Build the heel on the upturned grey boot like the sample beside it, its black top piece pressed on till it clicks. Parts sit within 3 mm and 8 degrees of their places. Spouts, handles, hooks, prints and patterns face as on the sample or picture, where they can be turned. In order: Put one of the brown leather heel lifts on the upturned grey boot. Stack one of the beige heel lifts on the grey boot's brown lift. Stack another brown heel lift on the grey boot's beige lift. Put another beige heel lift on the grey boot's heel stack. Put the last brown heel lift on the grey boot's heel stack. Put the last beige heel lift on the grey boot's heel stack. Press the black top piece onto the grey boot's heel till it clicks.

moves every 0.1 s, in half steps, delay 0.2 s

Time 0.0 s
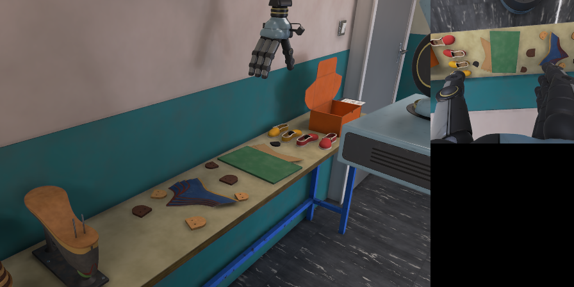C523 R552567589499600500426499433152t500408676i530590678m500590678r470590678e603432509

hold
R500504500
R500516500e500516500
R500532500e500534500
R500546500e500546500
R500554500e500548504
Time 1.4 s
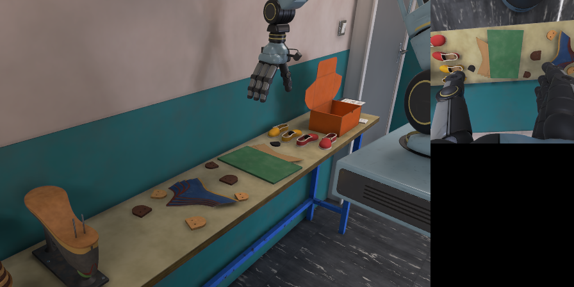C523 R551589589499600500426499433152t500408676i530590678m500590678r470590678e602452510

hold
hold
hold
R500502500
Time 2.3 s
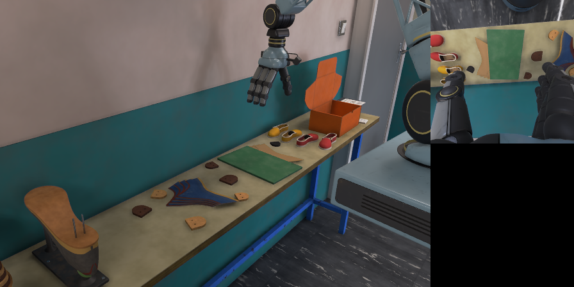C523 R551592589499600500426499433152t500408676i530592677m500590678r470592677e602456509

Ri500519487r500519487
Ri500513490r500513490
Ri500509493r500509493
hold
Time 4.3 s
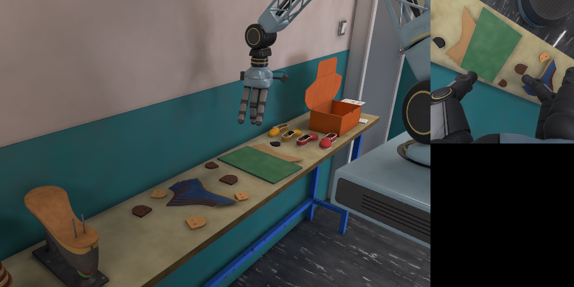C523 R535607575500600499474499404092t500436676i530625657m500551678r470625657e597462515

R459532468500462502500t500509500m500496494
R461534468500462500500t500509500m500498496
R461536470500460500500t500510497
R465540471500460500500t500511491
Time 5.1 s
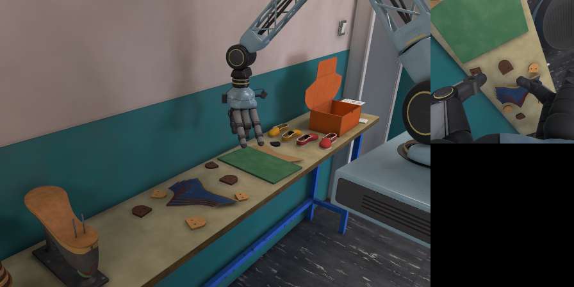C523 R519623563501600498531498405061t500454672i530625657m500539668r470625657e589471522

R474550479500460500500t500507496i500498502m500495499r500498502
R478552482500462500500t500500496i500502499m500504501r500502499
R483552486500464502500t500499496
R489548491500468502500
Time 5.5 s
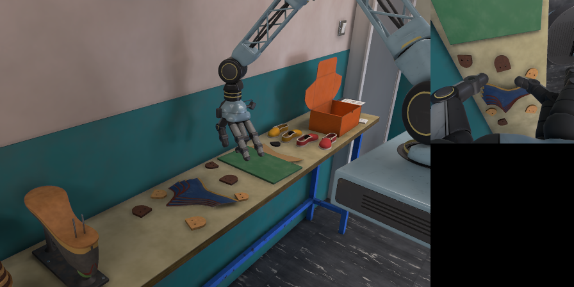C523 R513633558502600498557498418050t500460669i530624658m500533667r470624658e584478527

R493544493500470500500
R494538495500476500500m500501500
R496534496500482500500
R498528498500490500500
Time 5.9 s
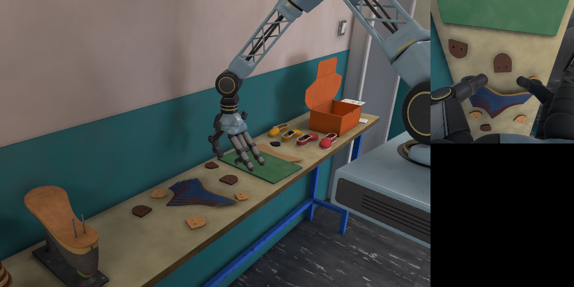C523 R511643556502600499575498434058t500458666i530624658m500540668r470624658e581485532

R498524498
R500516500
R502510500
hold
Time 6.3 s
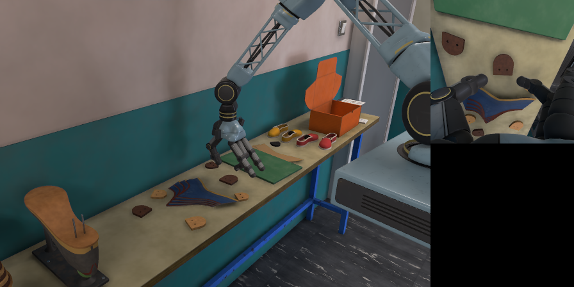C523 R510649556502600498579498438058t500458666i530624658m500540668r470624658e579490535

R500502498
hold
R500500500
hold
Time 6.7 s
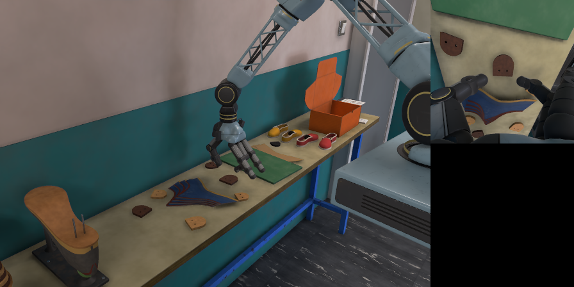C523 R510650555502600499579498438058t500458666i530624658m500540668r470624658e578491535

R500504500
R500508498
R502512496
R502512496
R500512498
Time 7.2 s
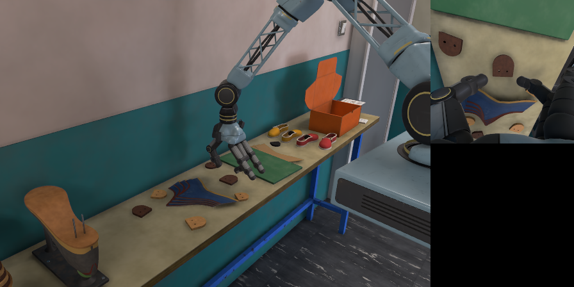C523 R510651555502600499579498438058t500458666i530624658m500540668r470624658e578491535

R500510500
R500510498
R502510498
R502512498
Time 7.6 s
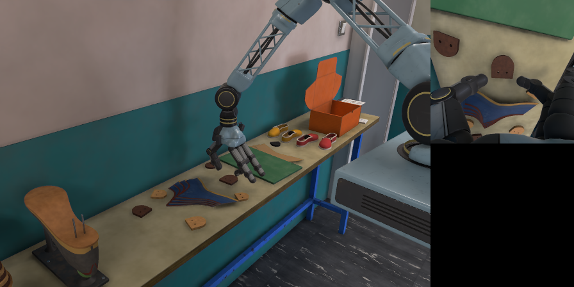C523 R510654555502600499578498438058t500458666i530624658m500540668r470624658e577493536

R500512500
R500512500
R500512498
R502512498
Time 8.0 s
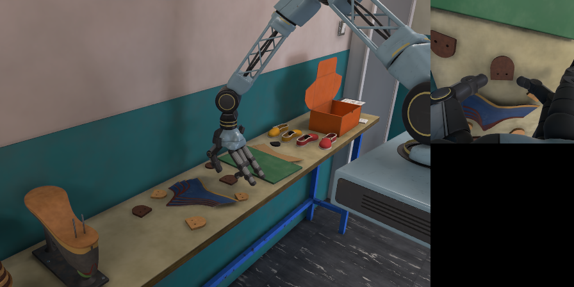C523 R511656555502600499578498438058t500458666i530624658m500540668r470624658e576494536

R500512498
R500510498
R500510498
R500510500
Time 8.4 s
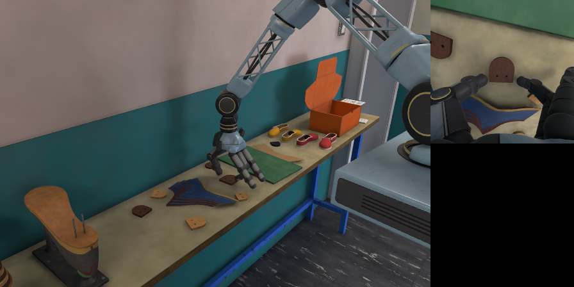C523 R511659554502600499578498438058t500458666i530624658m500540668r470624658e575496537

R500512500
R500512500
R500512500
R502512500
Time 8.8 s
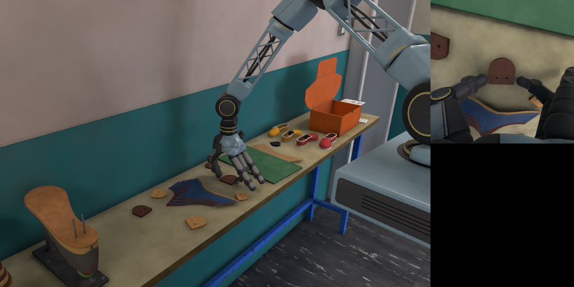C523 R511661554502600499579498438058t500458666i530624658m500540668r470624658e574497537

R500500500
R502498498
Rt500499501
R502500500500500500500
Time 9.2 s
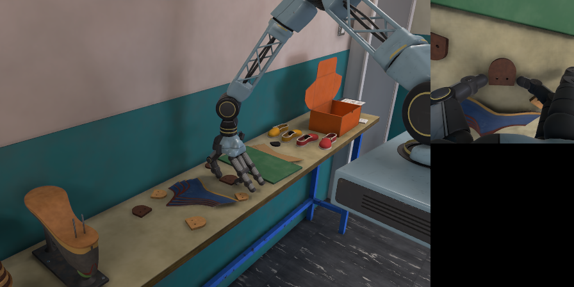C523 R510662554501600499578498438058t500458665i530624658m500540668r470624658e573498538

hold
hold
R502504500t500502497m500498497
R502510500t500505492m500495492
hold
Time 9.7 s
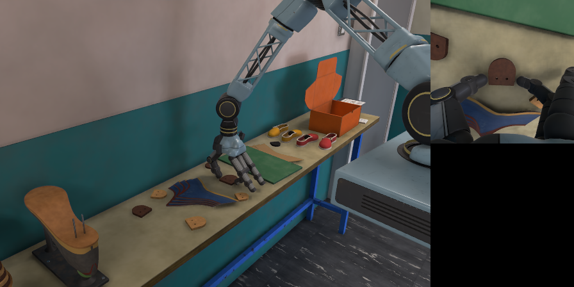C523 R511662554501600499579498438059t500458666i530624658m500540668r470624658e573498538

R500506498m500495495
Rm500495498
Rt500501499
Rt500502501m500495500
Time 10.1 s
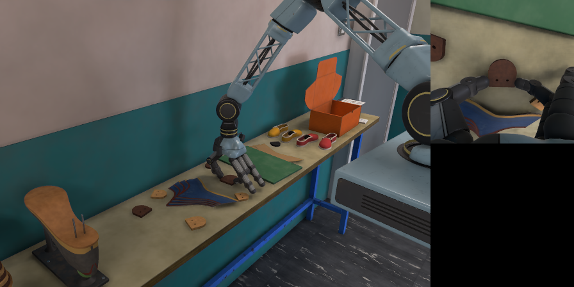C523 R511663554501600499578498438048t500463658i530624658m500534660r470624658e573499538

Rt500500504m500499500
Rt500502503i500499501m500495498r500499501
R500500500t500503502i500496504m500493497r500496504
R500490500i500494505m500494498r500494505
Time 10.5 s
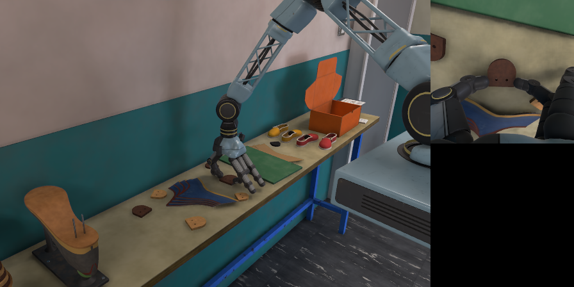C523 R511663554501600499578498438047t500462659i530624658m500532661r470624658e573499538

R500476500m500495498
R498452498500504500500i500496503r500496503
R495432491500508500500t500505496i500494504m500494498r500494504
R480416476500516500500t500506496i500493505m500493498r500493505
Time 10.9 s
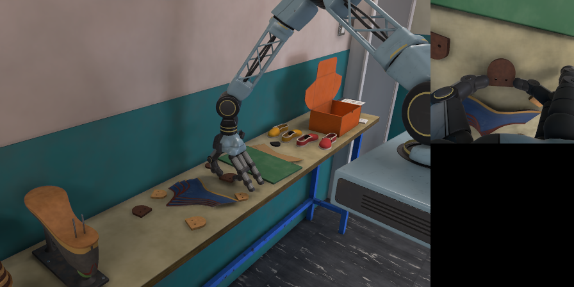C523 R511660554501600499578498438046t500462661i530619662m500531660r470619662e574497537

R469412461500524500500i500492506m500492498r500492506
R459416444500530500500t500507497i500492505m500491497r500492505
R450424433502530500500i500492505m500490496r500492505
R445434427500530500500
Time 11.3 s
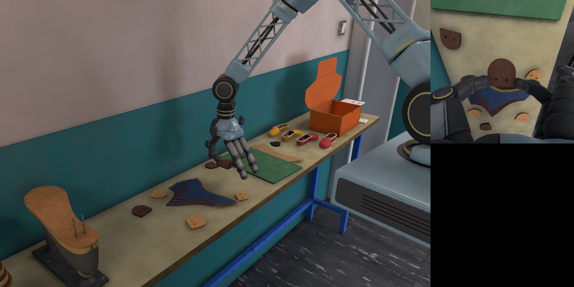C523 R506642548501600499569499428046t500463660i530611668m500532661r470611668e576485530

R443442422500530500500t500507497i500493504m500489496r500493504
R441448422500532500500
R437452418500532500500i500494503r500494503
R435456416500530500500
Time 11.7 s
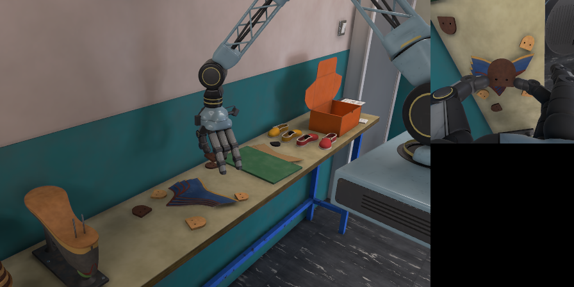C523 R495629532500600500551500414046t500463660i530603673m500532661r470603673e571474517

R435460416502530500500i500496502r500496502
R435464416502530500500
R436468414500530502500i500496501m500489497r500496501
R436470414500530502500
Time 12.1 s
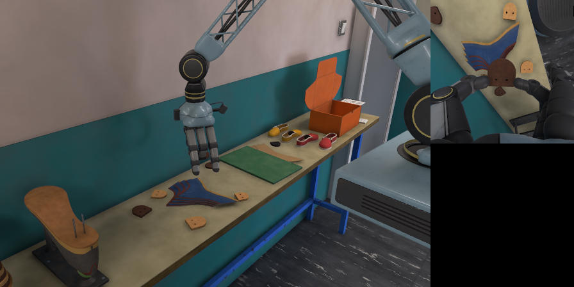C523 R482620514500600501530501404046t500463660i530598675m500532661r470598675e562468504

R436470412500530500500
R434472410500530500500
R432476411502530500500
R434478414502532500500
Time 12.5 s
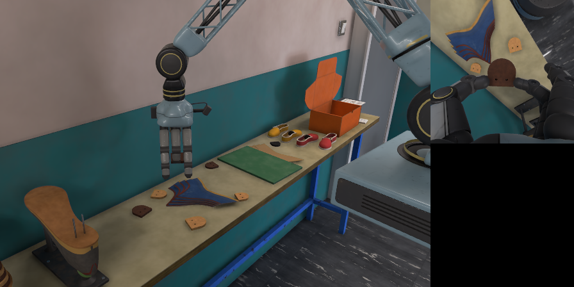C523 R468613495500600501507501400046t500463660i530594676m500532661r470594676e554466491

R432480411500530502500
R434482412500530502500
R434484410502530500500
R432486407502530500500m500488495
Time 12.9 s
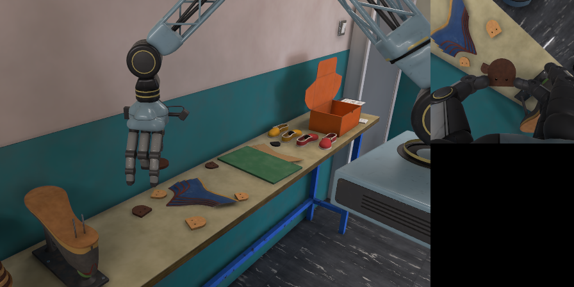C523 R454609477500600501484501401046t500463660i530594676m500532661r470594676e545467479

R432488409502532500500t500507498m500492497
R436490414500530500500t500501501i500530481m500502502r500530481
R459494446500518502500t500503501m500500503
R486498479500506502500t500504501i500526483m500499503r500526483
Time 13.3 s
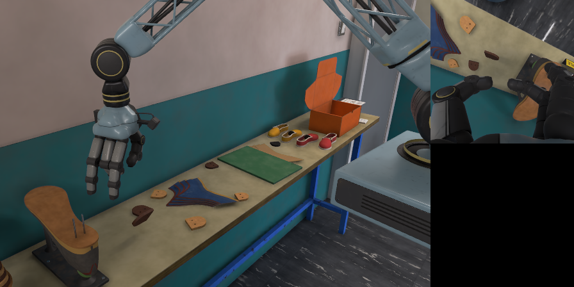C523 R440606457502600502462503408025t500471657i530595676m500519656r470595676e535471467

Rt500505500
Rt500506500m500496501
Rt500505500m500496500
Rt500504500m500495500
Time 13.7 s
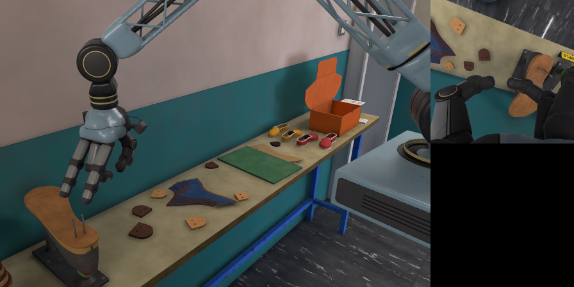C523 R437605453501600502457503410021t500474658i530625657m500519660r470625657e532473462

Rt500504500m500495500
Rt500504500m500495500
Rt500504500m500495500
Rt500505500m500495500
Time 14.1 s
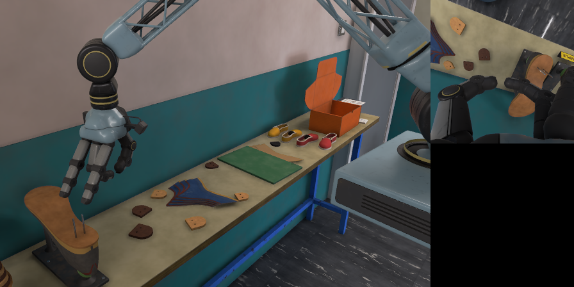C523 R436605453501600502457502410011t500479658i530625657m500513660r470625657e532473463

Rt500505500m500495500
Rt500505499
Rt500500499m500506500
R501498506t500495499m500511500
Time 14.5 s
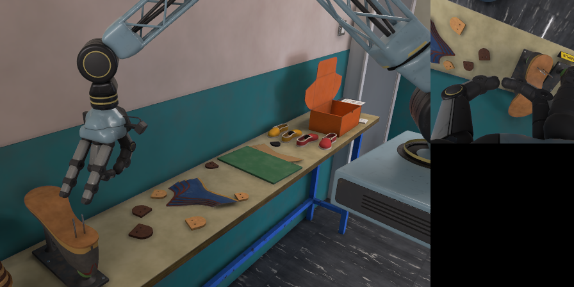C523 R436605453501600502457502410001t500484658i530625657m500508660r470625657e532473463

R504500516t500491500m500514500
R509516531t500488500m500514500
R514536543t500488501m500513500
R517558554498498500500t500487500m500512500
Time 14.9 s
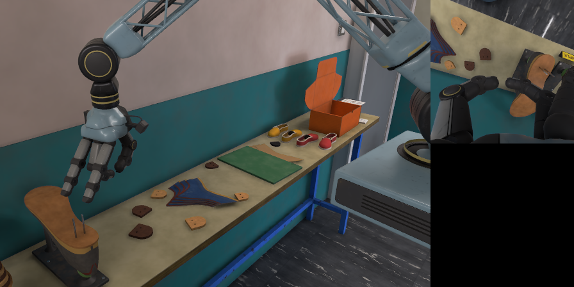C523 R437606455501600502457502410015t500480658i530625657m500518660r470625657e532473463

R519572558498496502500t500487502m500512502
R519584556498496502500t500487508m500512508
R515590550498498502500m500509508
R512596543498498502500
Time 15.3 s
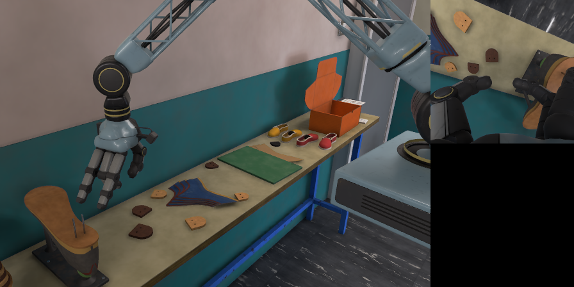C523 R440619466501600501459501409043t500466658i530625657m500533661r470625657e531477470

R511596535498498502500
R510588525498496502500t500498502
R506576517t500498501
R503562508498498502500t500500499
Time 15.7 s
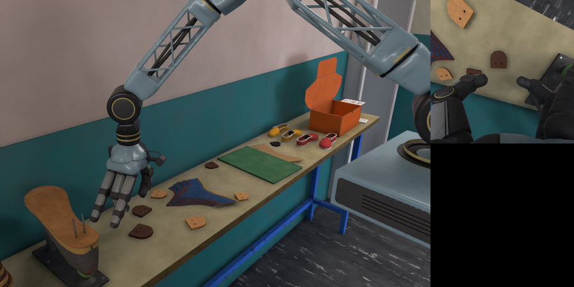C523 R443639474500600499460499408058t500458666i530625657m500540668r470625657e525487477

R502550502
R502532502t500501499
R502518500
R500506500
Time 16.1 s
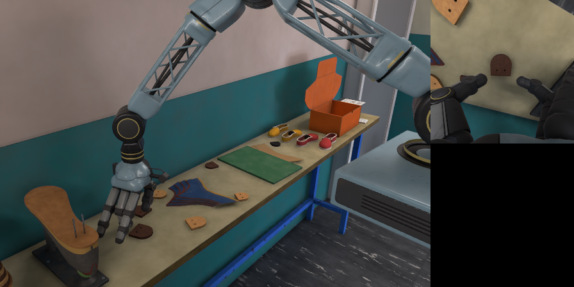C523 R443651476500600498461498408059t500457666i530625657m500540668r470625657e521495481

hold
hold
R500508500
R500518502
R498528502
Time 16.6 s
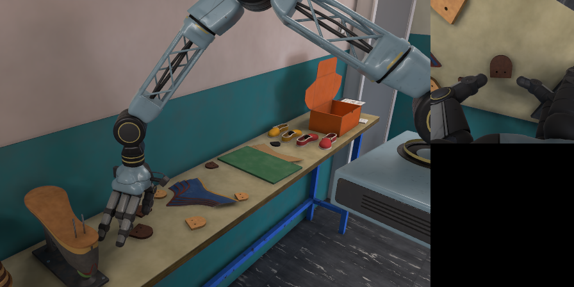C523 R443653476499600498461498408059t500457667i530625657m500540668r470625657e520497481

R498532502
R500528500
R500522500
R500514500
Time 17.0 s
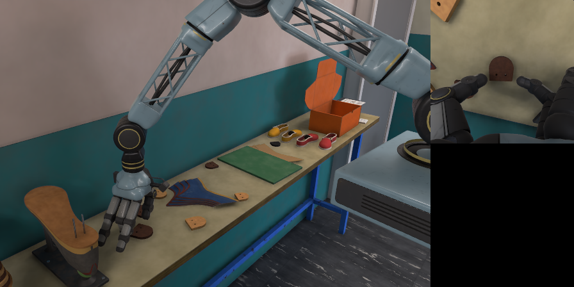C523 R443658476500600498461498408059t500457667i530625657m500540668r470625657e518501481

R500508500
R500502500
hold
hold
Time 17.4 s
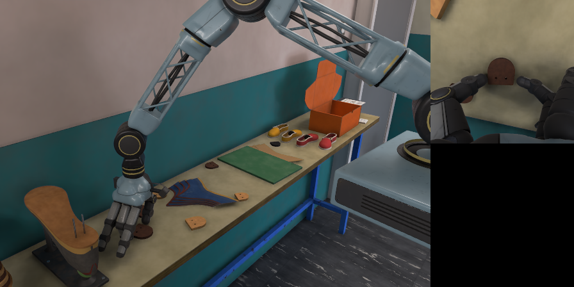C523 R442662476499600498461498408059t500457667i530625657m500540668r470625657e516503481

R502506500t500503495m500497495
R502510500t500505493m500495493
R500512500m500495492
Rt500503496m500496496
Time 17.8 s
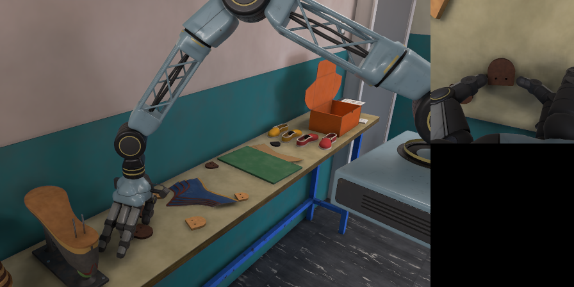C523 R443662476499600498461498408056t500459665i530625657m500538666r470625657e516503481

R500502500m500500499
Rt500500504i500499501m500497500r500499501
Rt500499506i500496503m500495500r500496503
Rt500500505i500494505m500494498r500494505
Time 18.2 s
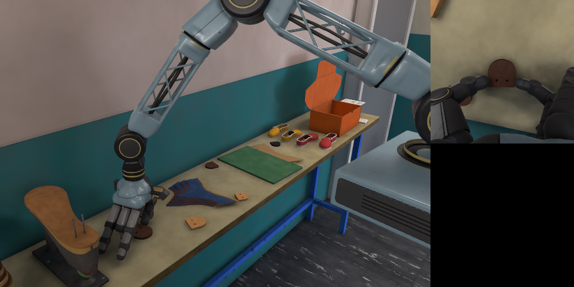C523 R443663476499600498461498408049t500463658i530625657m500535661r470625657e516505481

Rt500503500i500494505r500494505
Rt500505496i500492506m500494498r500492506
hold
Ri500494504r500494504
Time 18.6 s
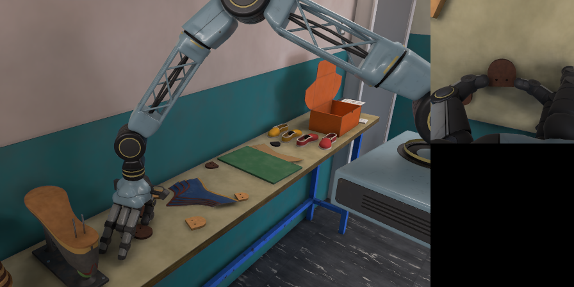C523 R442663476499600498461498408048t500462663i530619662m500533660r470619662e516504481

R502496500i500495503r500495503
R502486500
R500470500
R500458500i500497502m500493498r500497502
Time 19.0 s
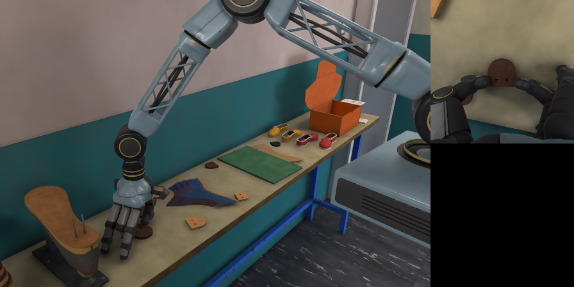C523 R443663476499600498461498408046t500463660i530612667m500533660r470612667e516504481

R500458500t500505498i500496503r500496503
R500468500i500494504m500492498r500494504
R500482500t500506497i500493504m500491497r500493504
Rt500507497i500493504m500490496r500493504
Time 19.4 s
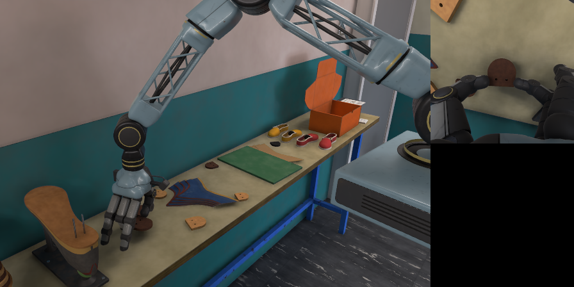C523 R443655476499600498461498408046t500463660i530608669m500532660r470608669e519499481

Ri500493504m500489496r500493504
Ri500494503r500493503
R500498502i500494503r500494503
R500488500
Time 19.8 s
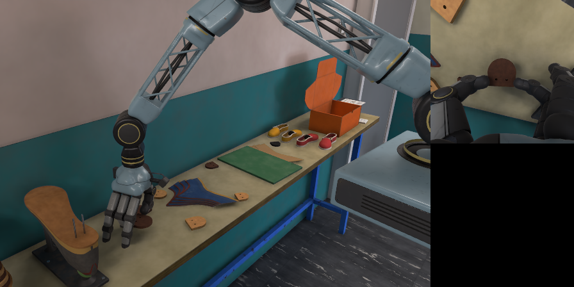C523 R443654476499600498461498408046t500463660i530600674m500532661r470600674e519498481

R500474500
R498450498
R497428494
R493412485500504498500
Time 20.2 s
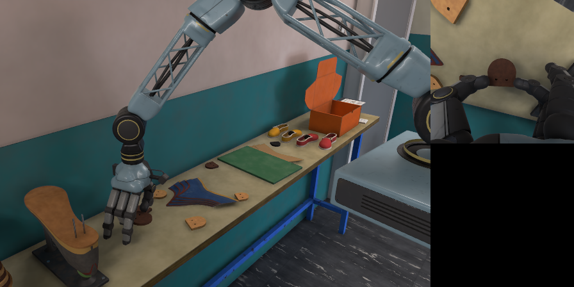C523 R443650476499600498461498408046t500463660i530596676m500532661r470595676e520496481

R488402477502510498500
R481398466502514498500
R476402454502514498500
R469410443502516498500
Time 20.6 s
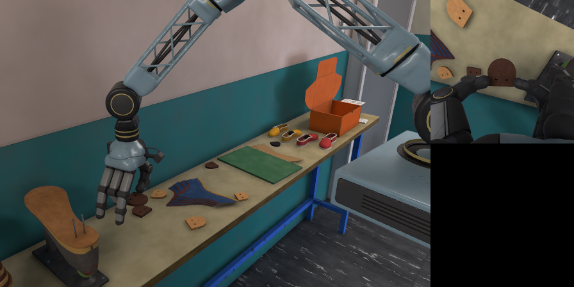C523 R441631473499600499457499410046t500463660i530596676m500532661r470595676e526486478

R462420432502516498500
R457434420502516498500
R454448413502516498500
R450462407502516498500
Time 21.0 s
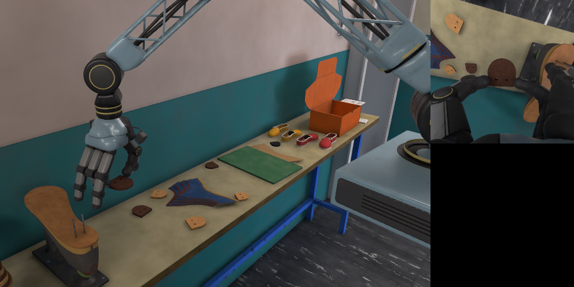C523 R434613460500600500447501415046t500463660i530596676m500532661r470595676e529478468

R451474405502514498500
R452490409502514498500
R457504418502512500500
R466518437502508500500
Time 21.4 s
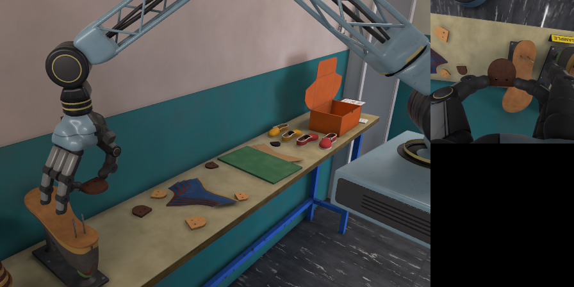C523 R424605440502600502438503422046t500463660i530596676m500532661r470595676e524480455

R476524456
R488524477500502502500
R497518492
R502510500
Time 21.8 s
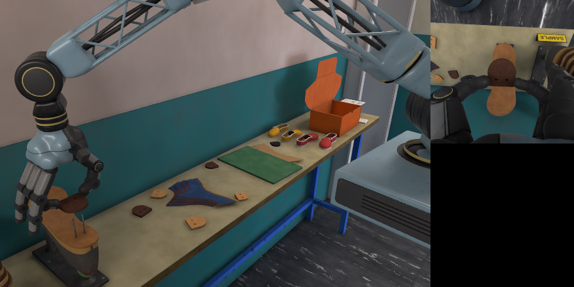C523 R417609428503600503434504425046t500463660i530596676m500532661r470595676e517488446

hold
hold
hold
hold
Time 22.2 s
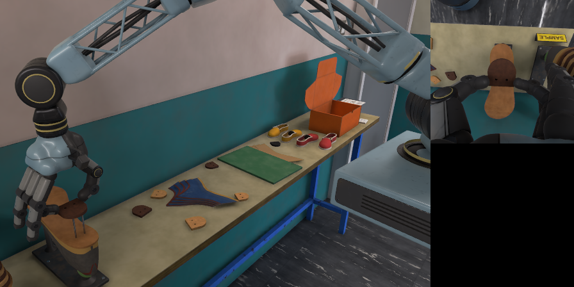C523 R417611427502600503434504425046t500463660i530596676m500532661r470595676e516489446

hold
R502500500
R506502497
R509502495
R511502495
R511504495
R511504495
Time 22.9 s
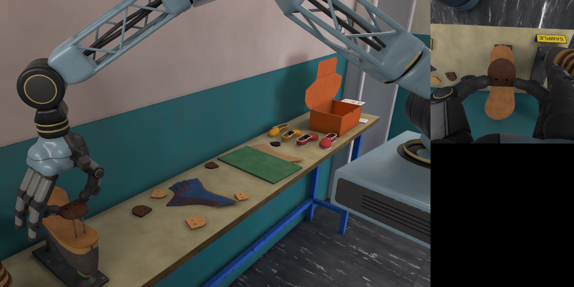C523 R418611427502600503434504425046t500463660i530596676m500532661r470595676e517488446

R511504495
R510502497
R508504499
R504508498
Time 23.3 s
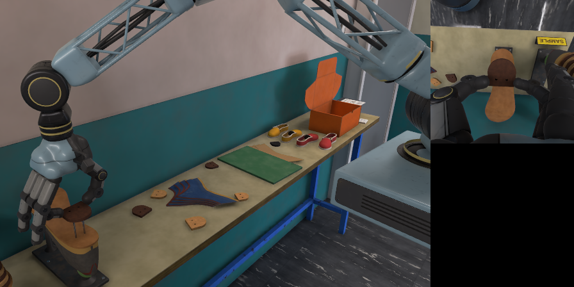C523 R420612425502600503434504425046t500463660i530596676m500532661r470595676e518487445

R500510500
R500510500
R500510500
R500512500
